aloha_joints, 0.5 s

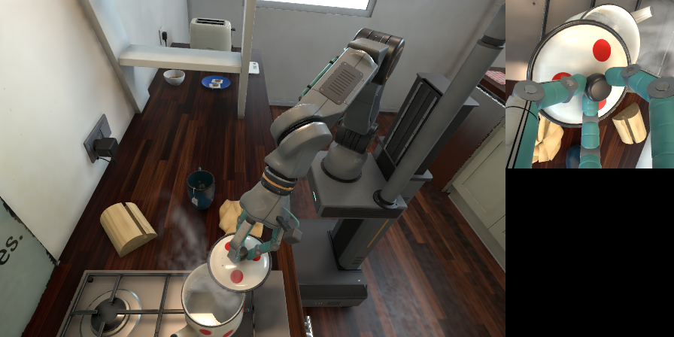R joints -51 28 77 -16 55 50, 474 498 1132, 31 34 -89, 94 -25 23, 18, tips 0 -11 145, 22 13 146, -12 8 145. Torso joints 511. Camera 508 759 1604, -9 -72 -69, -100 4 9
[-0.886, 0.492, 1.348, -0.287, 0.953, 0.864, 0.13, 0.000, -0.011, 0.145, 0.022, 0.013, 0.146, -0.012, 0.008, 0.145, 0.511]

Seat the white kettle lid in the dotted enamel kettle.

[-0.906, 0.533, 1.276, -0.288, 0.980, 0.847, 0.13, 0.000, 0.011, 0.131, -0.016, -0.006, 0.118, 0.023, -0.007, 0.117, 0.511]
